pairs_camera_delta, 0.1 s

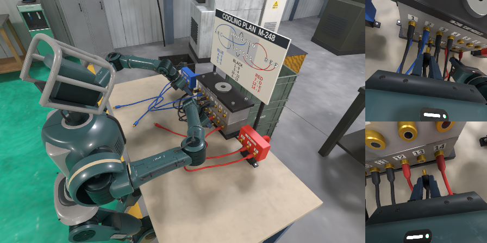R 142 17 1103, 51 45 73, 44 60 -67, 16. L 35 -162 1132, 58 52 63, 41 48 -77, 16. Base. Camera 808, 1 -75 -67

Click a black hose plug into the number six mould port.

R: position x=+10 y=-3 z=+4 rotation rx=+0.0 ry=-0.1 rz=-0.2 grip=-16 | L: position x=+0 y=+0 z=+0 rotation rx=-0.1 ry=+0.1 rz=+0.2 grip=-16 | base forward=+0 left=+0 turn_left=+0.0
